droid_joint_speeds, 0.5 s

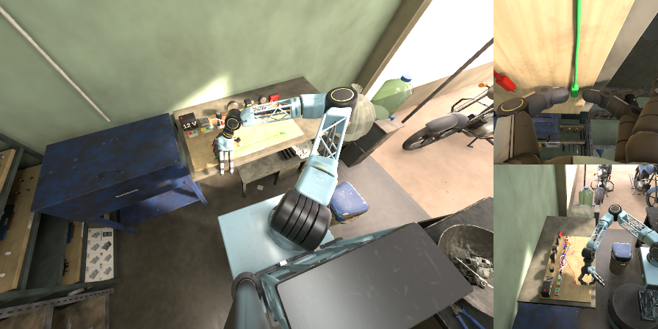R joints 52 85 76 122 104 -53 56, 570 164 28, -8 45 -89, -99 -13 3, 20, tips 0 -23 158, 30 124 157, 0 21 160, -30 125 157. Torso joints 556. Camera 4 181 851, 48 -17 -86, -33 -94 0

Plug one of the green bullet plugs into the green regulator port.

[-0.01, 0.02, -0.03, -0.01, -0.02, 0.02, -0.02, 0.88, 0.000, 0.004, 0.001, 0.000, 0.000, 0.000, 0.000, -0.004, 0.000, 0.000, 0.000, 0.000, 0.000]
